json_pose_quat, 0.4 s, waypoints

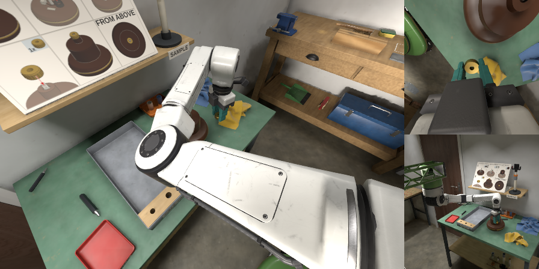R 800 -195 162, 0 1 -100, 99 -12 0, 33. Base. Head -40 53. Camera 499 148 633, 46 -38 -80, -64 -77 0
{"arm": {"position": [0.800, -0.195, 0.162], "rotation": [0.001, -0.748, -0.664, -0.002], "gripper": 0.033}, "base": [0.000, 0.000, 0.000], "head": [-0.699, 0.931]}

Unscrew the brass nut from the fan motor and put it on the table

{"arm": {"position": [0.779, -0.212, 0.081], "rotation": [0.001, -0.838, -0.546, -0.002], "gripper": 0.015}}
